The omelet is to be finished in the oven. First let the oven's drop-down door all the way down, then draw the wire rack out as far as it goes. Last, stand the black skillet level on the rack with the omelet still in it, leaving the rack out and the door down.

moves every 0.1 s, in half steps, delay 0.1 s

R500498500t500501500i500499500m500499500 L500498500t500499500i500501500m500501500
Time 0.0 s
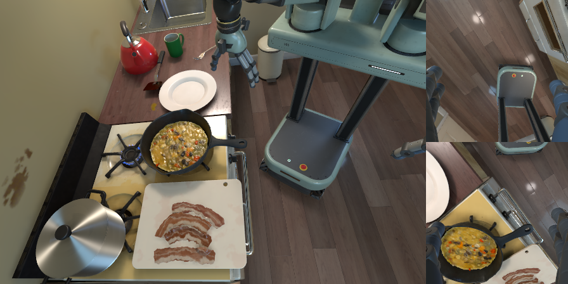C557 R498615385500600500582500443126t500425646i512574647m488574647e514563402 L583592286500600500418500557126t500575645i512426647m488426647e592542307

R494494500498500501500t500512500i500488500m500488500 L494502500501498502500t500488500i500512500m500512500
R483488500497498503500 L485508501502496506500i500512500m500512500
R464478500492494507500t500511499i500489499m500489499 L470522500505492513500t500489500i500511500m500511500
R442464499489490510500t500507499i500490499m500490499 L453534499507488521500t500493499i500511499m500511499
R419450499483486512500t500506500i500489500m500489500 L434550498508484529500t500494500i500511500m500511500
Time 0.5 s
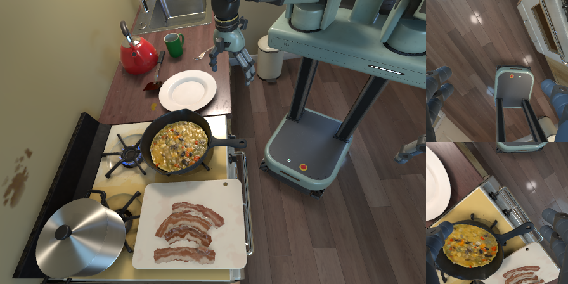C557 R496614385499600499583500444107t500437646i512561647m488561647e513562403 L581594286498600501417498556108t500563646i512438647m488438647e592543307

R399440497478484516500t500506500i500488500m500488500 L416560497510480535500t500494500i500511500m500511500
R387434497477484519500t500506500i500488500m500488500 L406570499511476538500t500494500i500512500m500512500
R380430497475482519500t500507500i500488500m500488500 L402572498513474542500t500493500i500512500m500512500
R379428498476482521500t500508500i500488500m500488500 L400574499513474542500t500492500i500512500m500512500
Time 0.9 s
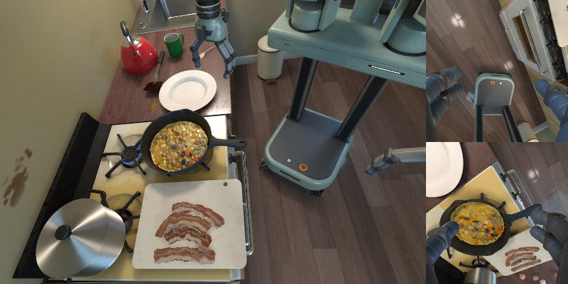C557 R482605384492599488587501450086t500445646i512548647m488548647e504556407 L569603286481598505414481547088t500556646i512451647m488451647e591552304

R378428496474482522500t500509500i500488500m500488500 L400574499513474544500t500491500i500512500m500512500
R379428498474482522500t500509500i500488500m500488500 L400574499513476542500t500491500i500512500m500512500
R379428498473482520500t500509500i500488500m500488500 L400574499513476544500t500491500i500512500m500512500
R379428498475482519500t500509500i500495500m500495500 L400574499513474542500t500491500i500506500m500506500
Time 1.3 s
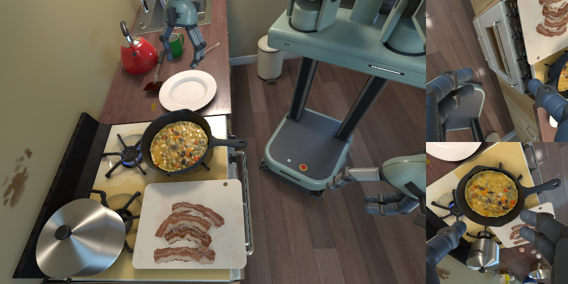C557 R462594383483595473591505459063t500454646i512534647m488534647e491548412 L552615286458590507415458532064t500546646i512465647m488465647e588566303

R378428496476482521500t500511500i500495500m500495500 L400574499513474544500t500489500i500505500m500505500
R380428496474482522500t500512500i500497500m500497500 L403574500513474542500t500488500i500504500m500504500
R380428497474482522500t500505500i500499500m500499500 L401576501513474542500t500488500
R387432497475482519500t500508498i500491498m500491498 L407572501512476540500t500496499i500505499m500505499
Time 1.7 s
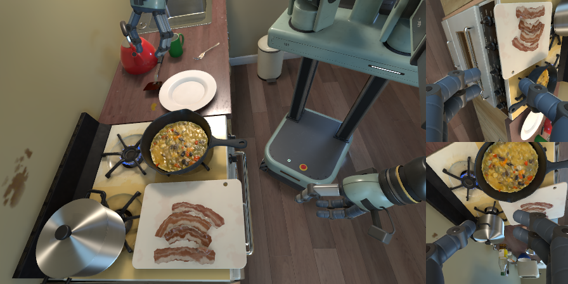C557 R442583382477588458594510468043t500467646i512527647m488527647e476541418 L535627286437577506424437517044t500534646i512473647m488473647e585583304

R396438498477484519500t500505500i500499500m500499500 L415566500511478537500t500486496i500513497m500513497
R415450498482488515500t500511497i500493498m500493498 L432552499509482531500t500494498i500504499m500504499
R438464498487490511500t500499501i500502501m500502501 L449538499506486523500t500487497i500507498m500507498
R461476499492494507500t500499501i500503501m500503501 L468524500t500504502i500493502m500493502
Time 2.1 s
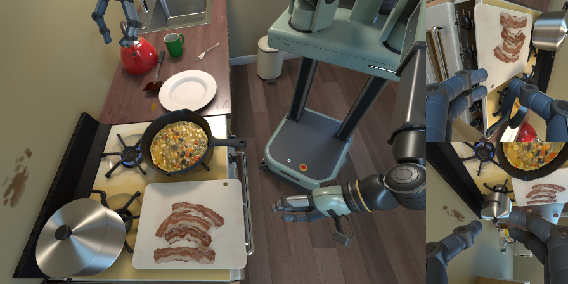C557 R425573382473579445596515475031t500475645i512522646m488522646e462536423 L521637285422562502438422504022t500521643i512482645m488482645e581599306

Ri500504501m500504501 L485512501503494508500
hold
hold
L502498499500500500500i500499500m500499500
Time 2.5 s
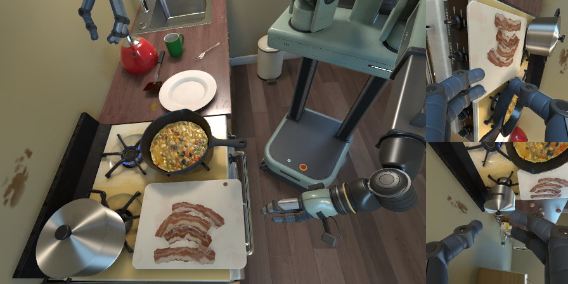C557 R419570381472576442596517477034t500473646i512525647m488525647e457535425 L516641285418557500443418500031t500524645i512476647m488476647e579604307

hold
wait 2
R502496499 L500496500
hold
hold
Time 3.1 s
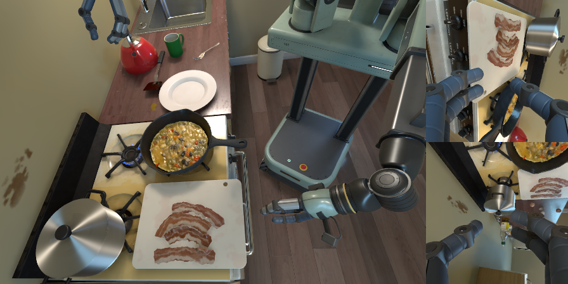C557 R420570381472576441596517477034t500474646i512525647m488525647e457535425 L516640285418557500443418500033t500525645i512476647m488476647e579604307

hold
L502498499
R502502499 L502502499
R502510499e501512502 L502510499e502512499
R502522499e501524502 L502522499e503522501
R502532499e501536502 L502534499e500536500
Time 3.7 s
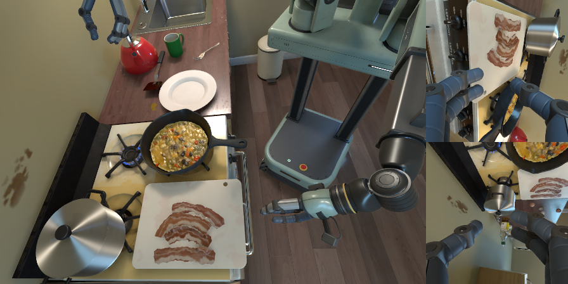C557 R420570381472576441596517477034t500474646i512525647m488525647e458535425 L516641285418557500443418500033t500525645i512476647m488476647e579605307

R502542499e501544502 L500542500e500544500
R503552501e501556502 L501552502e500554500
R500562500e501564502 L501562502e500562500
R500570500e501572502 L501570502e500570500
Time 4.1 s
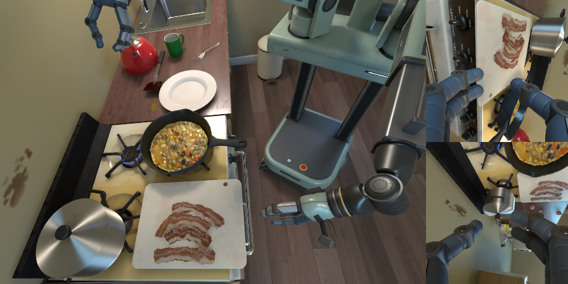C557 R420577381472576441596517477034t500474646i512525647m488525647e458542425 L516647285418557500443418500033t500525645i512476647m488476647e579611307

R500576500e501576502 L502576499e500576500
R502570499e503572501 L502570499e500570500
R503566501e503568501 L502566499e500568500
R503560501e501564502 L500560500e500562500
